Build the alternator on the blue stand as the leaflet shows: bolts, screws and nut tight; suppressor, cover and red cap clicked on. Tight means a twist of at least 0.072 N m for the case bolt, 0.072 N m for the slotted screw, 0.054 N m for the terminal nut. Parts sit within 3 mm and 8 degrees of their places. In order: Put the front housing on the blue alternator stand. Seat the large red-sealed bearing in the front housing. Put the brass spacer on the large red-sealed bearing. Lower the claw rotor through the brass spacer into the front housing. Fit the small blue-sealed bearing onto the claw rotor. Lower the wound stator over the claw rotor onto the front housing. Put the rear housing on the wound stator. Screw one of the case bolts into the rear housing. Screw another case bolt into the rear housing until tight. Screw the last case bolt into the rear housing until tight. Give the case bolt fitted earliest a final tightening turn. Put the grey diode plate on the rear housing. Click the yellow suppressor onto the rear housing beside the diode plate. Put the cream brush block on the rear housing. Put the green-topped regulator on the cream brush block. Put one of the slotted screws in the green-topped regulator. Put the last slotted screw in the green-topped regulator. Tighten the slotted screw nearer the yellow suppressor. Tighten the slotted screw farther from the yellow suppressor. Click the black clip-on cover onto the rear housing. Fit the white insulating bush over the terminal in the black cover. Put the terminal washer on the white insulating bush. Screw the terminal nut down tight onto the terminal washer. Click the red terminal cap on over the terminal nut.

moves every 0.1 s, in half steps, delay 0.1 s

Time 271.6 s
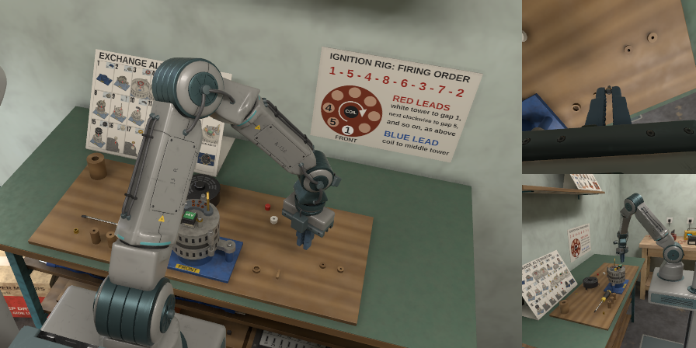C542 R534744464500600500577500436008e473625445

R399454508500546500500
R400454510498546500500
R400454510498546500500
R400454510500546502500
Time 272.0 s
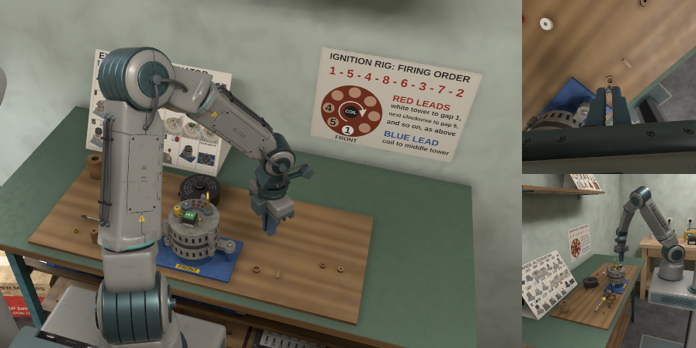C542 R513734465500600500552500414008e454617436

R398454511500546502500e425474438
R399456508500546500500
R400458510498548500500
R400464510500546500500
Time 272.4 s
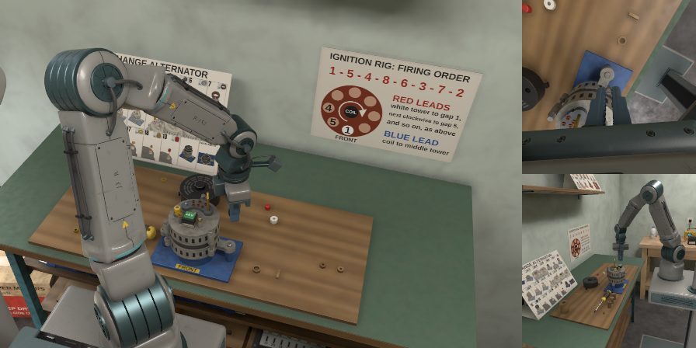C542 R492725467500600501521501402008e439611423

R401470510500544502500e430500449
R408480510500542502500e429510464
R420490509500536500500e436514474
R440504506500528500500e452514487
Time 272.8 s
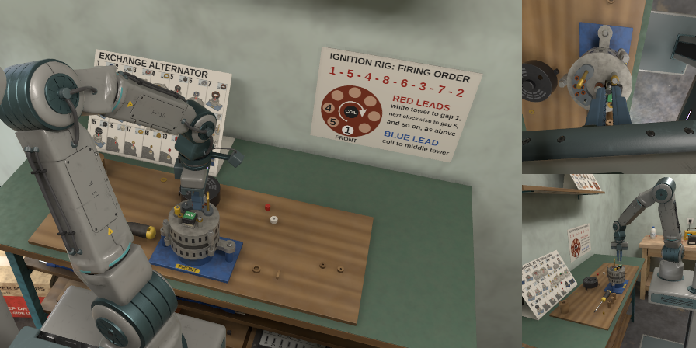C542 R472719468499600500489500401008e425611412

R460514504500518502500
R480520503499510502500
R494518501
R500510500500500500500
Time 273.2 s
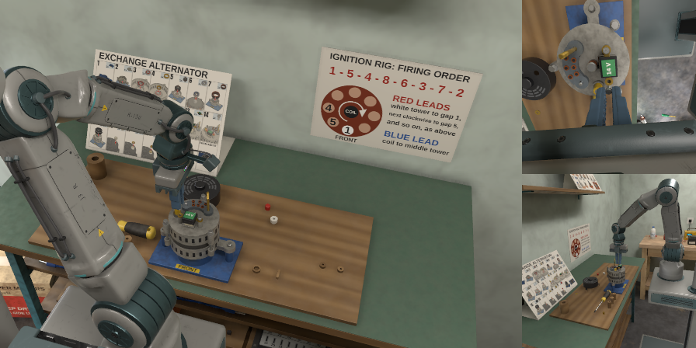C542 R463721469499600500474500403008e418614411

hold
hold
hold
hold
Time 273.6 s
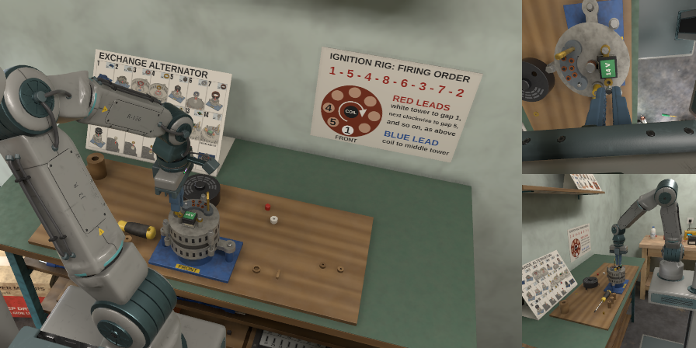C542 R462722469499600500474500403008e418614412

R502502500
R502504500
R502508500
R500510500
R500512500
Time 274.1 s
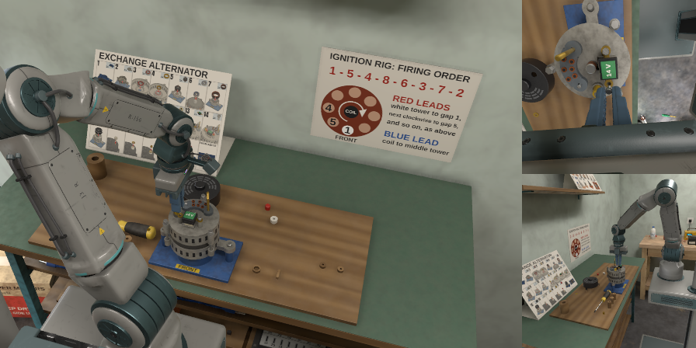C542 R463723469499600500474500403008e418614412

R500512500
R500512500
R500512500
R500512500
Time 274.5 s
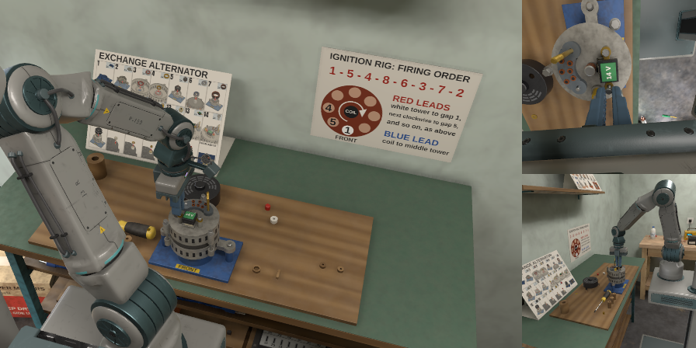C542 R463725469499600500474500403008e418615414

R500512500
R500510500
R500500500
hold
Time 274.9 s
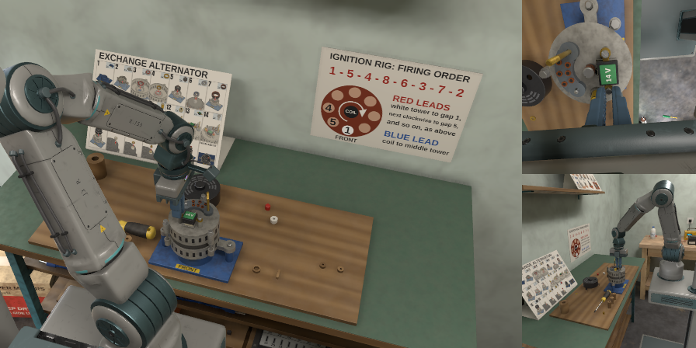C542 R463727469499600500474500403008e418615416

hold
hold
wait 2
R500500500500500500510
R500500500500500500507
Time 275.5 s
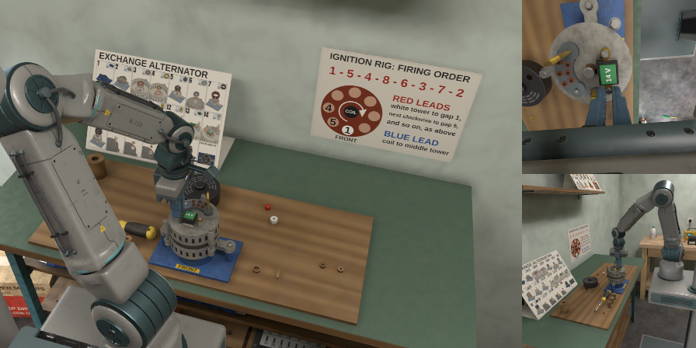C542 R463727469499600500474500403008e418615415

hold
R498500499500468500500
R495502497500426500500
R495500497500426500500
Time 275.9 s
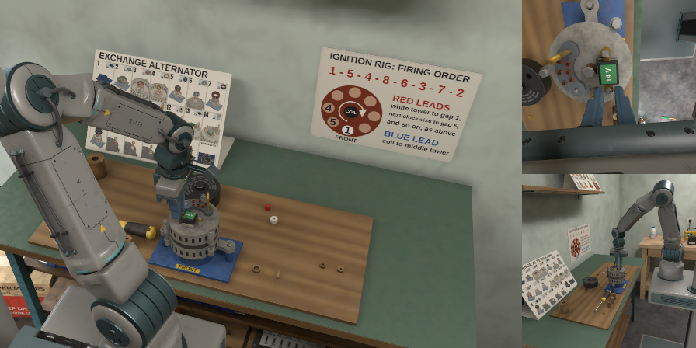C542 R462727469499600500482500402015e419614415

R498500499500464500485
R499500502500524500500
R499500504500576500500
R500500508500606500500e430538525
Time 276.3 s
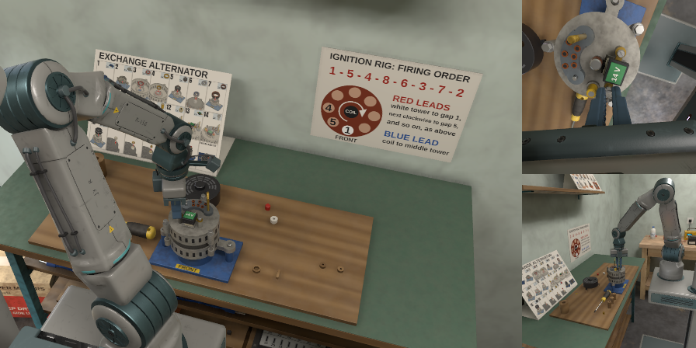C542 R462727468499600500507500400008e424612413

R502500508500614500500e425546529
R501500506502582500500e446536522
R501500504502536500510
R498500500500476500507
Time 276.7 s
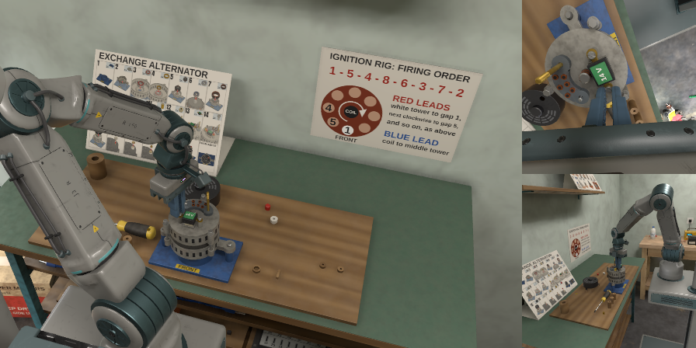C542 R462727470499600500441499420008e411620418

R497500497500424500500
R498500492500394500500
R500500490500386500500
R501500494500416500500
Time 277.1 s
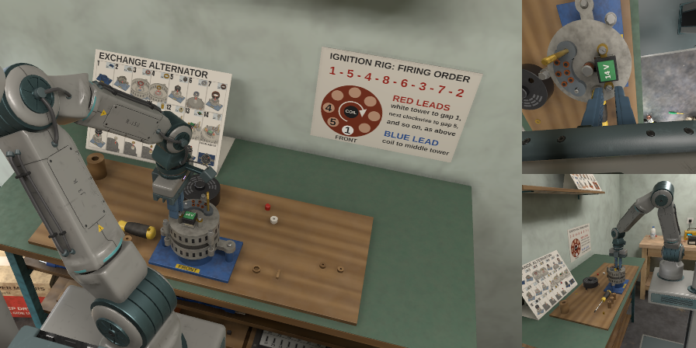C542 R462727469499600500477500403015e418615415

R500500498500462500485
R500500502500524500500
R501500506500578500500e448528517
R502500508500608500500
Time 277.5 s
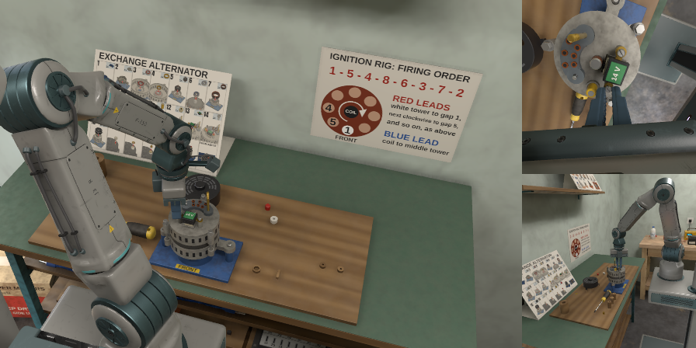C542 R462727468499600500508500400008e424612413

R504500507500614500500
R503500505500582500500
R503500503500536498510
R500500498500476500507
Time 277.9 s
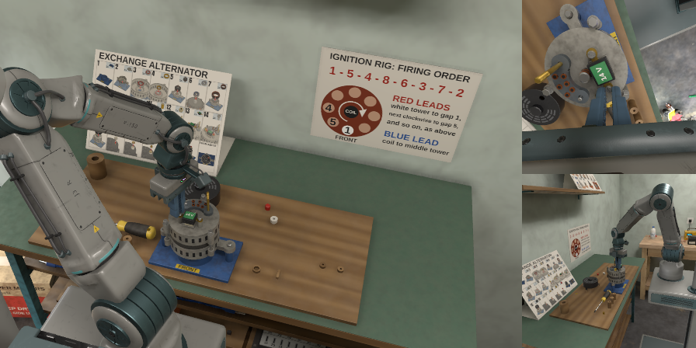C542 R462728470499600500441499419008e411620418

R499500494500424500500
R498500492500394500500
R498500492500388500500e564462474
R499500496500418500500e545474483
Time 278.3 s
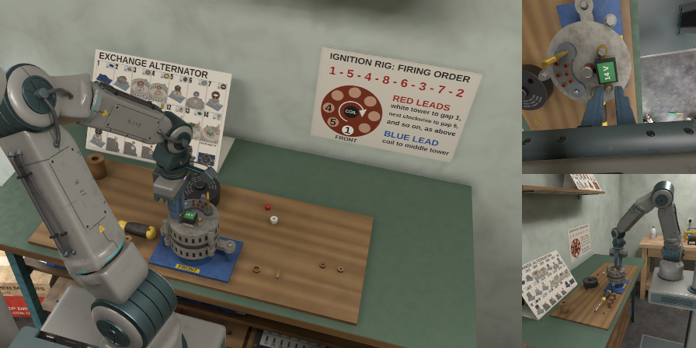C542 R462728469499600500478500402015e419615415

R500500498500462500485
R500500502500524500500
R499500506500576500500
R502500508500606500500e430538525
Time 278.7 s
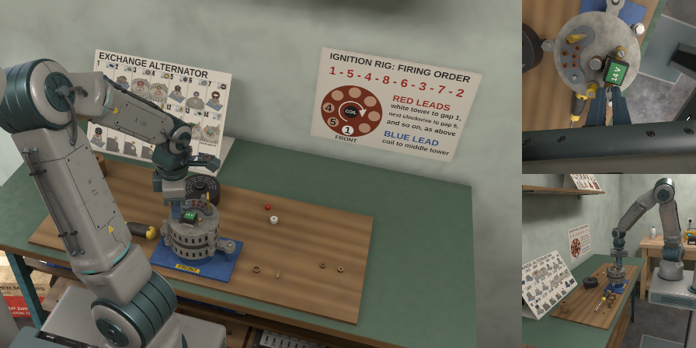C542 R462728468499600500507500400008e424612413

R502500508500614500500
R503500505502584500500
R501500504502538500510
R500500500500476500507
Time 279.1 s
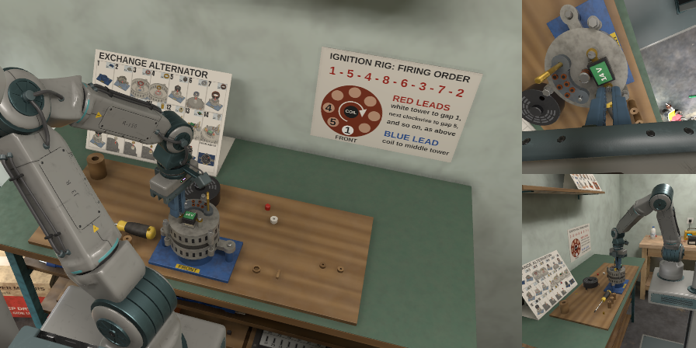C542 R462728470499600500441499419008e411620418

R499500496500424500500
R498500492500394500500
R498500490500386500500
R499500494500416500500
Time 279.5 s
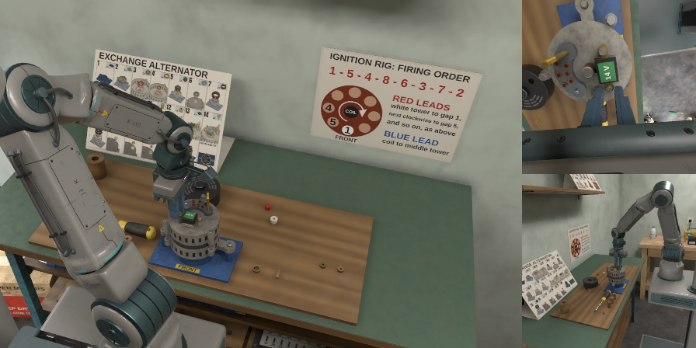C542 R462728469499600500477500403015e418615415

R500500498500462500485
R500500502500524500500e477510506
R501500506500576500500
R502498508500608500500
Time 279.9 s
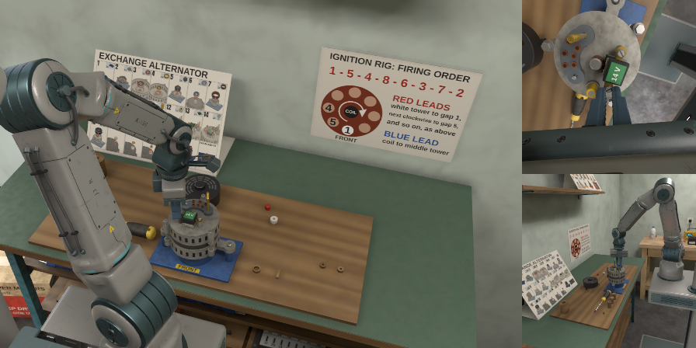C542 R462728468499600500508500400008e424612413

R504498507500614498500
R503500505500584498500
R503500503500538498510
R500500500502476500507
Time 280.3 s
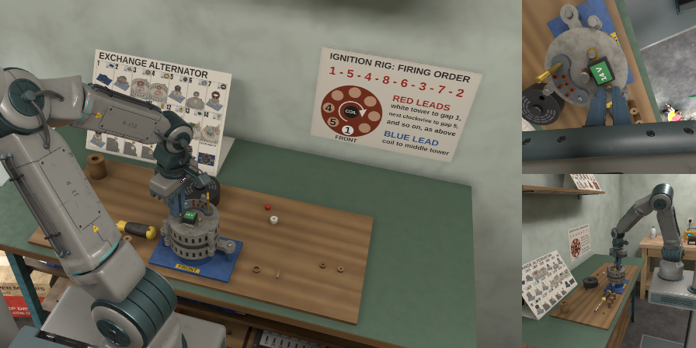C542 R462728470499600500441499419008e411620418

R499500496500424500500
R498500490500394500500e561460473
R498500492500386500500e566462474
R499500494500416500500e549474482
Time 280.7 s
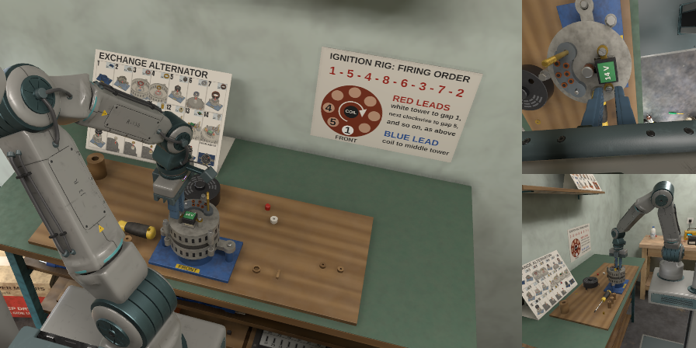C542 R462728469499600500477500403015e418615415

R500498498500464500485
R500500500500524500500
R499500504500576500500
R502500508500606500500
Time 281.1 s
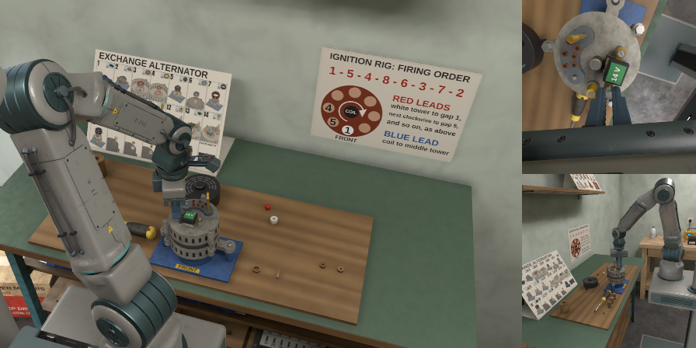C542 R462728468499600500507500400008e423612413

R502500508500614500500
R501500506500584500500
R501498504500538500510
R500500500500476500507e507494496
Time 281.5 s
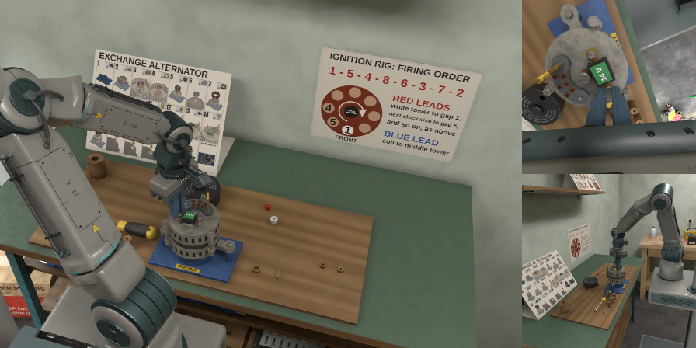C542 R462728470499600500441500419008e411620418

R499500494500424500500
R498500490500394500500
R498500492500386500500
R499500496500416500500
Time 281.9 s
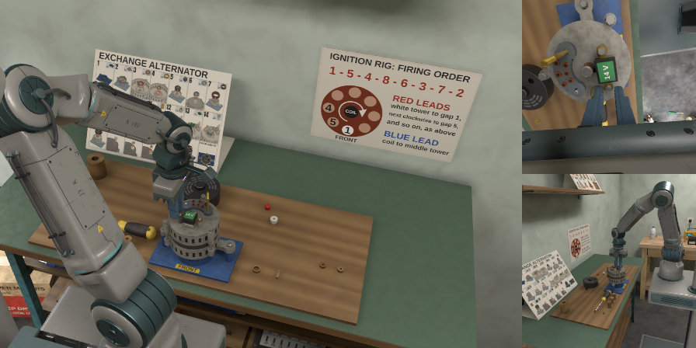C542 R462727469499600500477500403015e418615415

R500500498500462500485
R500500500500524500500
R501500506500578500500e447526519
R502500508500608500500
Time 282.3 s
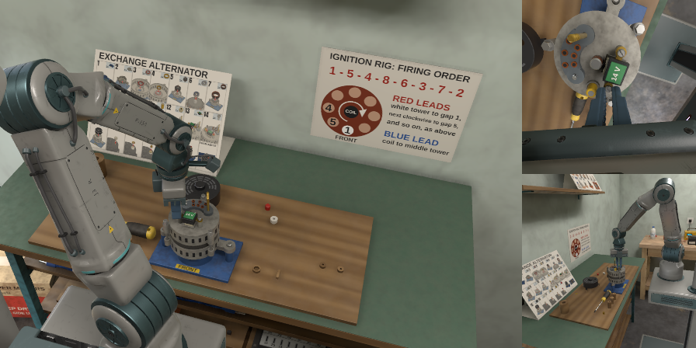C542 R462727468499600500508500400008e424612413

R504500507500614498500
R503500505500582500500
R502500501500536500510
R500500498500476500507
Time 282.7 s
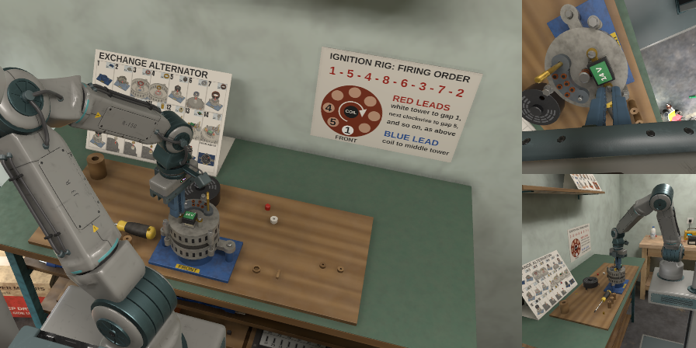C542 R462728470499600500441499419008e411620418

R499500496500424500500
R498500492500394500500
R498500492500388500500e565462472
R499500494500418500500e545476481
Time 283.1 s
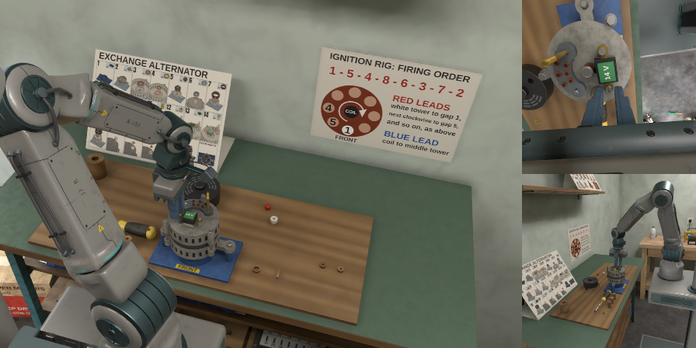C542 R462728469499600500478500403015e418615415

R498500499500462500500
R500500500500490500500
hold
hold
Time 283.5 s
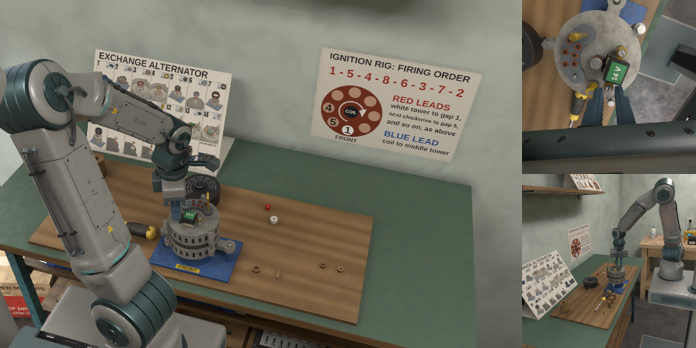C542 R462728468499600500515500401015e424612413

R500498502500548500485
R501498506500592500500
R502500508500614500500
R502500508500608500500e429546530
